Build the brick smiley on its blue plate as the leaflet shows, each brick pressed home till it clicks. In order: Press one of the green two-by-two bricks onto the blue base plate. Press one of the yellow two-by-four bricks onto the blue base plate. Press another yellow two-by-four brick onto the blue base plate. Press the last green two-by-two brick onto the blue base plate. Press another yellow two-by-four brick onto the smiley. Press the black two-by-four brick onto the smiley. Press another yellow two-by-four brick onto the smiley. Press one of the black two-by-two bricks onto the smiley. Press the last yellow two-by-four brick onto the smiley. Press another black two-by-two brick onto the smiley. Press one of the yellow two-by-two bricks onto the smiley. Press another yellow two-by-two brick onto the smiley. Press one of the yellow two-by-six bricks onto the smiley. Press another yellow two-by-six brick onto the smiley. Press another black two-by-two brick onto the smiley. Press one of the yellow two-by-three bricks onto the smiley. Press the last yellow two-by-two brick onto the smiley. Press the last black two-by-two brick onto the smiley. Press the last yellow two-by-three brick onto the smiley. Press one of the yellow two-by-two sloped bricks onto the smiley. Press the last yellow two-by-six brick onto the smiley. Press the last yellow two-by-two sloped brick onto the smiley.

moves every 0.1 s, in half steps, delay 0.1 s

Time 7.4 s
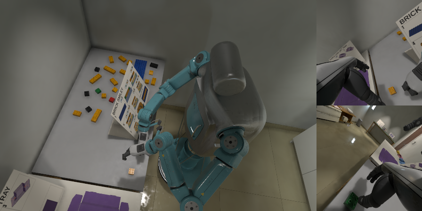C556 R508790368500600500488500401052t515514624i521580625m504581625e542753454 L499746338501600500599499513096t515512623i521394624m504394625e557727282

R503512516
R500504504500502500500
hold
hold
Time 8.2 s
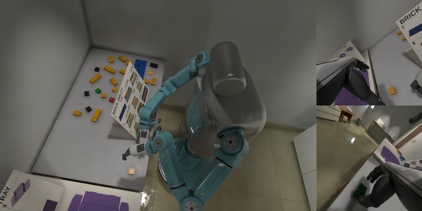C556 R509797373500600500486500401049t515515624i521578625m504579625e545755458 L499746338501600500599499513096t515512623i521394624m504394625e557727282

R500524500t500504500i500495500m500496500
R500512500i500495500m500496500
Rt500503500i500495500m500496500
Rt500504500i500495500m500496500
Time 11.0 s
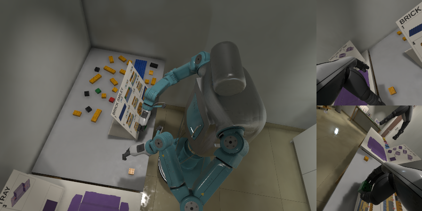C556 R507780399500600499456499410027t515525624i521566625m504567625e552753480 L499746338501600500599499513096t515512623i521394624m504394625e557727282

R505470608500528500500e549472581
R507474610500528500500e553464581
R507476612502528500500e557454583
R507480612502528498500e559444580
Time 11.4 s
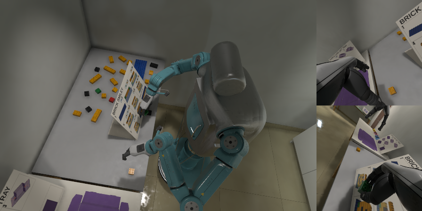C556 R508773422499600500438499422027t515525624i521566625m504567625e562747498 L499746338501600500599499513096t515512623i521394624m504394625e557727282

R507482612500528498500e565434578
R509486612500530500500e571426572
R509488612502530500500e574428560
R507490612502528500500e579442539
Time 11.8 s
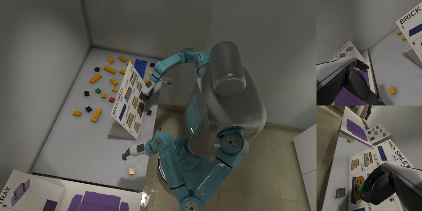C556 R509769446500600499423499437027t515525624i521566625m504567625e576733514 L499746338501600500599499513096t515512623i521394624m504394625e557727282

R505494614502528500500e581466517
R503500616502530500500
R499506616502532500500
R497510616502532500500
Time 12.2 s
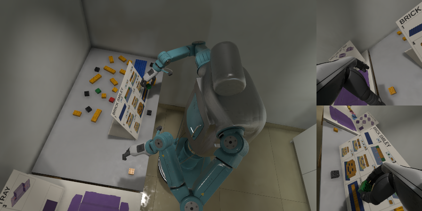C556 R511768470500600500411499454027t515525624i521566625m504567625e593725519 L499746338501600500599499513096t515512623i521394624m504394625e557727282

R493518615502532500500
R487524611500532500500
R477534606500532500500
R466542600502532498500
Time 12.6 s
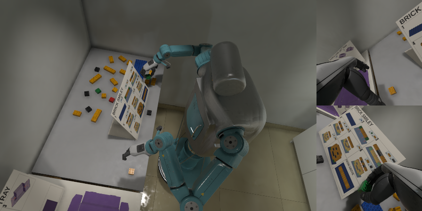C556 R509771493499600500403499476027t515525624i521566625m504567625e602726516 L499746338501600500599499513096t515512623i521394624m504394625e557727282

R453554587502532500500
R444562574502530500500 L500500500
R439570552502528500500
R438572534502524500500
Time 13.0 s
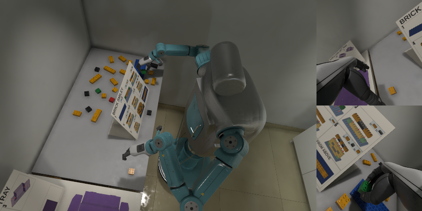C556 R500781512500600500400500498027t515525624i521566625m504567625e596729516 L499746338501600500599499513096t515512623i521394624m504394625e557727282

R451564517500518502500i500490498m500494498
R468550506500514502500
R486530499
hold
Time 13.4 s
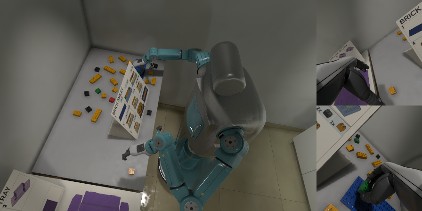C556 R490794517500600500401500512027t515525624i521566626m504567625e585736513 L499746338501600500599499513096t515512623i521394624m504394625e557727282

hold
hold
R502516500500502502500
R504528502500504502500
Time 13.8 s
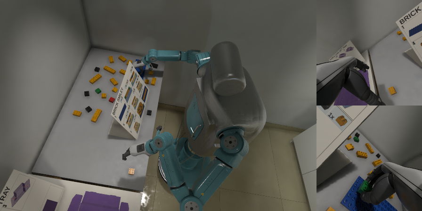C556 R489796517500600500401500513027t515525624i521566626m504567625e585737512 L499746338501600500599499513096t515512623i521394624m504394625e557727282

R504524502
R502512500
hold
hold
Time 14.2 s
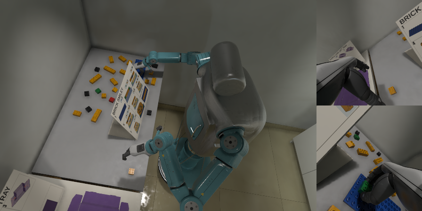C556 R490800517499600500401499515027t515525624i521566626m504567625e585739510 L499746338501600500599499513096t515512623i521394624m504394625e557727282

hold
R500502500498500500500t502522494i499485495m501492497
R500506500t503523493
R500512500t503525493i499483495m501490497
R502514500
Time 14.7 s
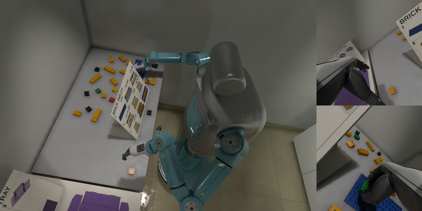C556 R490801517499600499401499515026t515525624i521565625m504566625e585739510 L499746338501600500599499513096t515512623i521394624m504394625e557727282

R502518500i499484495m500491497
R504520500
R504518500
hold
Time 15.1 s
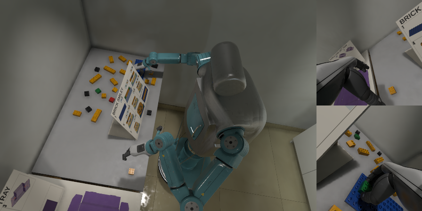C556 R490802517498600499401498515026t515524624i521565625m504566625e585739510 L500746338500600500599499513096t515512623i521394624m504394625e557727282

hold
R502508500t502513497i500492498m500496498
R500502500t501500500i500499500m500499500
R500500500t500499500i500501500m500501500
R500496500t500499500i500502500m500502500
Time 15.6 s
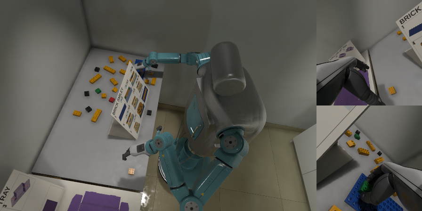C556 R490802517499600499401499515028t515523624i521566626m504566625e585739510 L499746338501600500599499513096t515512623i521394624m504394625e557727282

R500478498500498500500t500499500i500502500m500502500
R498458498500492502500t500498500i500502500m500503500
R504460498500482502500t500492500i500510500m500508500
R514474497500470500500t501488500i500515500m500513500
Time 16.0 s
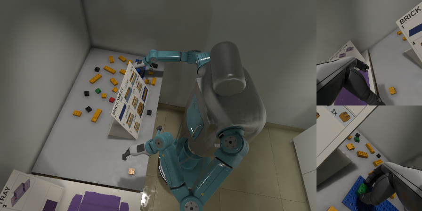C556 R490796517498600499401498511033t514521624i521568626m504569625e585737512 L499746338501600500599499513096t515512623i521394624m504394625e557727282

R520484495500464500500t501484500i500518500m500517500
R524486493500460500500t501483500i500518499m500518500
R530490492500460500500t500486500i500515499m500515500
R532494492500460500500
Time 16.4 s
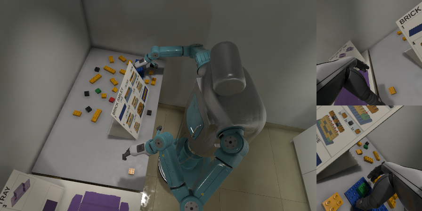C556 R494792516498600500401498484072t515503625i521590626m504590625e588729517 L499746338501600500599499513096t515512623i521394624m504394625e557727282

R532496492500460498500i500504500
R533496490500460498500m500502500
R535496490500460498500
R536496492500460500500
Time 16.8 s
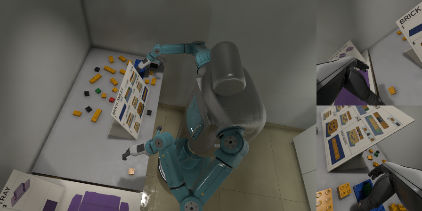C556 R501791514499600499410499456085t515497625i521597625m504596625e590725519 L499746338501600500599499513096t515512623i521394624m504394625e557727282

R536496492500460500500
R535496490500460500500
R535498490500460498500
R535498490500460498500
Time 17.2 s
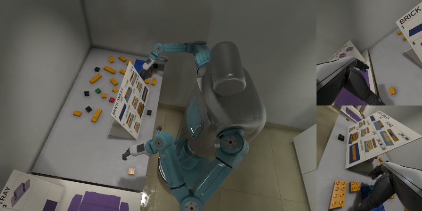C556 R509790512499600499426499432085t515497625i521597625m504596625e592724519 L499746338501600500599499513096t515512623i521394624m504394625e557727282

R536496492500460498500
R536498492502460500500
R534500492502462500500
R531500490500462498500
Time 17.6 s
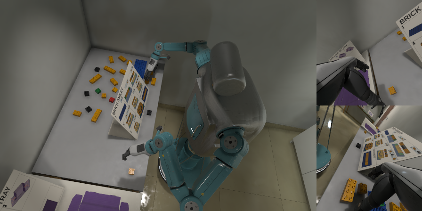C556 R516790510499600500449500414085t515497625i521597625m504596625e593724520 L499746338501600500599499513096t515512623i521394624m504394625e557727282

R528504492500462498500
R522508495500464500500
R516514495500472500500
R510516497500480500500
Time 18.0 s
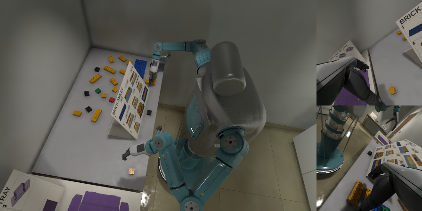C556 R522791508499600500474500403085t515497625i521597625m504596625e591723520 L499746338501600500599499513096t515512623i521394624m504394625e557727282

R504510500500488498500
hold
R500500500
hold
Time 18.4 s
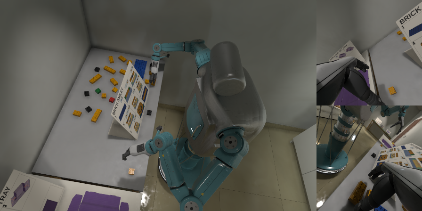C556 R523793508500600500481500402085t515497625i521597625m504596625e589723521 L499746338501600500599499513096t515512623i521394624m504394625e557727282

hold
R500526500t500504500i500495500m500495500
R500548500
R498550500t500504500i500495500m500495500
R498538500502500502500t500504500i500495500m500495500e492512493
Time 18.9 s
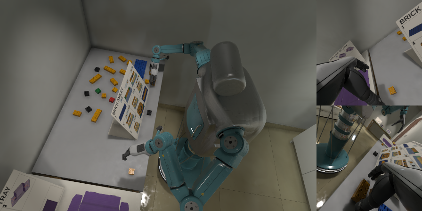C556 R523799508501600500481500402077t515500625i521592625m504592625e588725519 L499746338501600500599499513096t515512623i521394624m504394625e557727282

R500522500t500504500i500495500m500495500
R502510500t500504500i500495500m500495500
R500506500t500504500i500495500m500495500
Rt500504500i500495500m500495500
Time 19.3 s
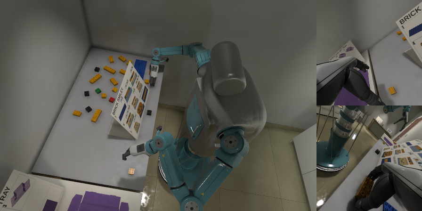C556 R523803508500600500481500402067t515505625i521586625m504587625e586727518 L499746338501600500599499513096t515512623i521394624m504394625e557727282

R500500500t500504500i500495500m500495500
Rt500504500i500495500m500495500
Rt500502500i500499500m500499500
Rt500508500i500496500m500498500
Rt500515499i500492499m500497499
Rt501517499i500490499m500495499
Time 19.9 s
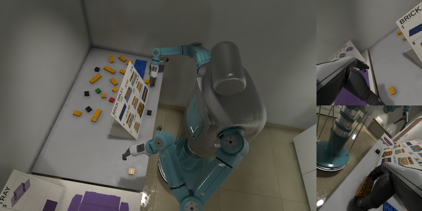C556 R522803508500600501481500402060t515507625i521582625m504582626e586727518 L499746338501600500599499513096t515512623i521394624m504394625e557727282

Rt501517499i500489499m500493499
R498486500i500488499
R498460498
R497446482i500489499
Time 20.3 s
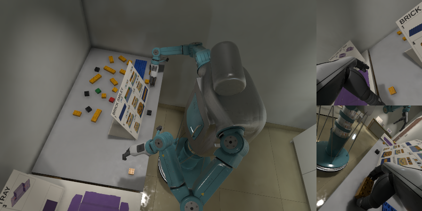C556 R522801508500600501481501402059t515508625i521581625m504582625e586727518 L499746338501600500599499513096t515512623i521394624m504394625e557727282

R497452458
R496464430
R494470406
R495476392498498500500e498496502
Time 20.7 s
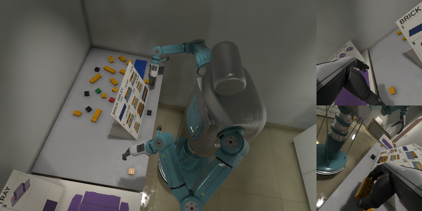C556 R521792497500600501481501402059t515508625i521581625m504582625e590723520 L499746338501600500599499513096t515512623i521394624m504394625e557727282

R497480386
R495484386
R495488384498498500500
R493492384
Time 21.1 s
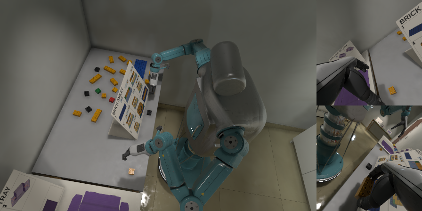C556 R521788473500600501482501402059t515508625i521581625m504582625e587723521 L500746338501600500599499513096t515512623i521394624m504394625e557727282

R493494384
R493496384
R491496384498498502500
R489498384e454576437
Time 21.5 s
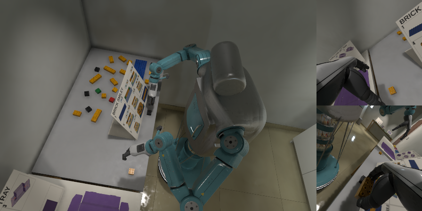C556 R519787449500600501483501401059t515508625i521581625m504582625e579730516 L499746338501600500599499513096t515512623i521394624m504394625e557727282

R487500385500498500500e453576427
R485500385e451568419
R483500387e451558415
R483502387498498500500e450552411
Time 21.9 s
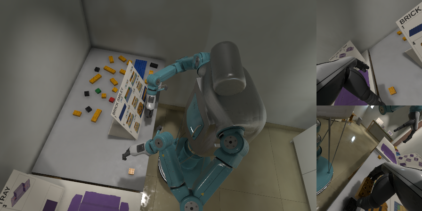C556 R516787425500600501484501401059t515508625i521581625m504582625e568746501 L499746338501600500599499513096t515512623i521394624m504394625e557727282

R479504387e452542407
R475504387e452532403
R473504389500498502500e454522403
R469504390
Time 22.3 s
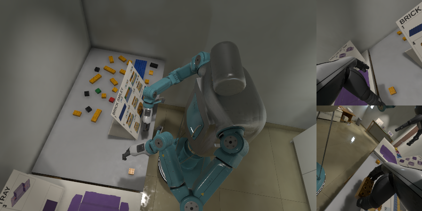C556 R512788401500600500485500401059t515508625i521581625m504582625e558755481 L499746338501600500599499513096t515512623i521394624m504394625e557727282

R463506392
R457506394498498500500e446490411
R452508397e439476418
R442508405e443468417
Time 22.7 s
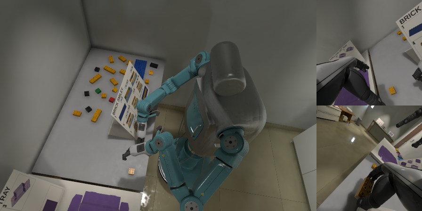C556 R504789378500600501487501401059t515508625i521581625m504582625e547756461 L500746338501600500599499513096t515512623i521394624m504394625e557727282

R433508418
R436512438
R445516461
R463514482
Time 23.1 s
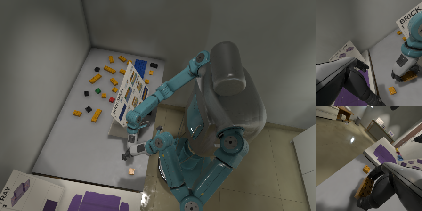C556 R491792362500600501487501401059t515508625i521581625m504582625e536748443 L499746338501600500599499513096t515512623i521394624m504394625e557727282

R482508495
hold
R498500502
hold
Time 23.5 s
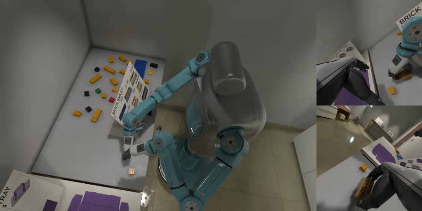C556 R488793361500600500487500401059t515508625i521581625m504582625e534745439 L499746338501600500599499513096t515512623i521394624m504394625e557727282

hold
hold
R502526500
R502548500t502517499i499489499e498498500
R502550500e496496500
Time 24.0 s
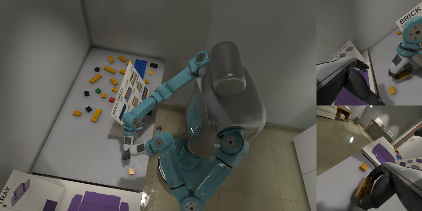C556 R487795361500600500486500401059t515508625i521581625m504582625e534746439 L500746338501600500599499513096t515512623i521394624m504394625e557727282

R498536502
R500524500
R500514500e496498500
hold
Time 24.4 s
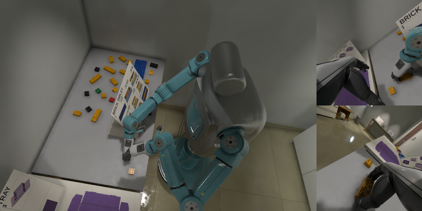C556 R488803361500600500486500401059t516508625i521581625m504581625e534745438 L499746338501600500599499513096t515512623i521394624m504394625e557727282

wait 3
Rt500517499
hold
R500502502
hold
hold
R500504500t499513499i500492499m500496499 L499498478
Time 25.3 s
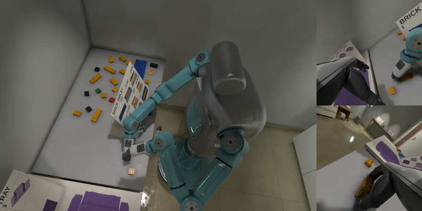C556 R488804361500600500487500401059t516508625i521581625m504581625e534745439 L500746338501600500599499513096t515512623i521394624m504394625e557727282

R498504500t500504500i500497500m500498500 L499496458
Rt500499500i500501500m500501500 L501498444
R498498500t500499500 L500504442
R498476500500502500500t500499500i500502500m500502500 L499508450
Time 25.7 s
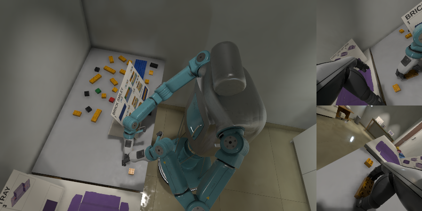C556 R487804361500600500486500401061t516506624i521582625m504582625e533745439 L500746329501600500599499513096t515512623i521394624m504394625e562725277

R498456500500504500500t500498500i500503500m500503500 L500510462
R498458500500514502500t500495500i500508500m500507500 L501506480
R500474500500526500500t499493500i500510500m500510500 L500502492
R500484500500534500500t499496500i500507500
